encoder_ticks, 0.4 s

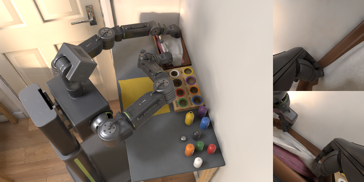R joints 90 1 -112 81 27 -81 121, 626 61 40, 49 2 -87, 83 -31 46, 0, tips 13 34 103, 14 46 104, 6 37 53, -9 36 47, -18 35 43. L joints 79 20 -92 37 93 -19 -10, 791 175 18, 38 -8 -92, -85 35 -38, 0, tips 12 -37 104, 14 -45 106, 6 -38 54, -9 -35 48, -18 -34 44. Torso joints 607. Base. Camera -51 -666 1311, 27 45 -85, 80 -59 -6
3074,2055,769,2973,2356,1122,3428,0,13,34,103,14,46,104,6,37,53,-9,36,47,-18,35,43,2946,2277,998,2465,3106,1837,1938,0,12,-37,104,14,-45,106,6,-38,54,-9,-35,48,-18,-34,44,607,0,0,2048

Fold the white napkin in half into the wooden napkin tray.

3074,2055,769,2971,2356,1122,3428,0,14,44,100,16,37,100,6,37,53,-9,36,47,-18,35,43,2944,2283,1001,2470,3107,1837,1933,0,14,-44,102,15,-37,103,6,-38,54,-9,-36,48,-18,-34,44,607,0,0,2048
